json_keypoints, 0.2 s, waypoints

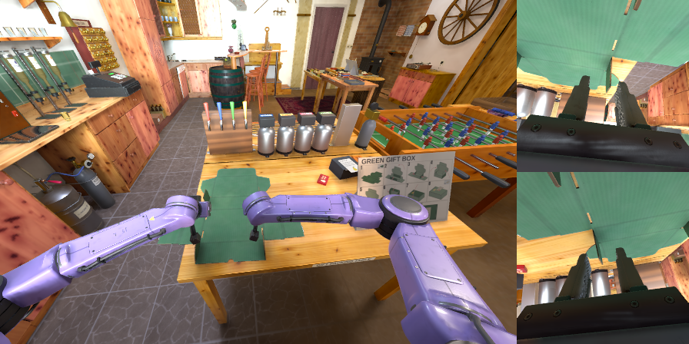R 566 -96 118, 66 -9 -74, 14 99 1, 38. L 596 109 117, 66 -9 -74, 15 99 0, 38. Base. Camera 135 -17 639, 77 -15 -63, -19 -98 0
{"right": {"points": [486.8, -85.7, 207.6, 562.3, -125.1, 118.2, 570.4, -67.7, 118.5]}, "left": {"points": [516.8, 120.2, 206.2, 600.7, 137.6, 117.3, 592.3, 80.2, 117.0]}, "base": [0.0, 0.0, 0.000]}

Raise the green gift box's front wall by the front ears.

{"right": {"points": [408.6, -90.8, 197.7, 492.5, -132.6, 117.3, 501.1, -75.3, 117.4]}, "left": {"points": [443.3, 148.3, 196.3, 535.9, 164.7, 116.4, 527.5, 107.3, 115.9]}}
